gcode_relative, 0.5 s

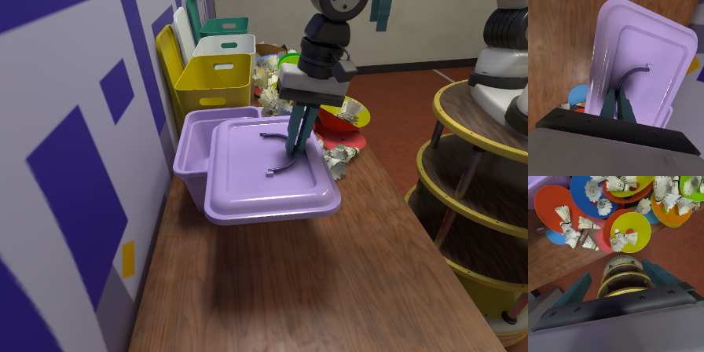R 513 2 360, 0 0 -100, 0 -100 0, 110. L 707 432 228, 22 5 -97, 95 21 22, 9. Camera 683 946 542, 13 -79 -60, -99 -14 -4

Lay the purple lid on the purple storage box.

T2 G91 G1 X69.4 Y-87.9 Z-0.9 A0.1 B0.0 C0.6 S0.0
